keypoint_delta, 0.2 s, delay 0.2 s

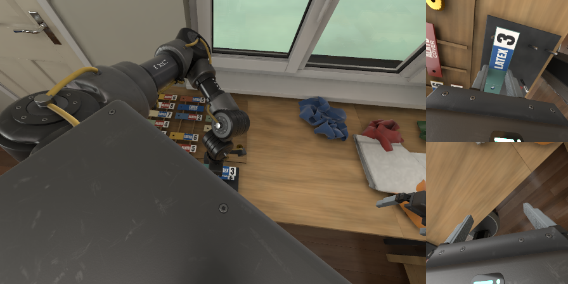R 573 565 62, 0 100 0, 77 0 -64, 110. L 13 652 249, 0 100 0, -12 0 -99, 37. Head 40 60. Camera 1460, 0 87 50, 100 0 0

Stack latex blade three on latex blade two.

R500500500 L499506500502500508499500490 E499500
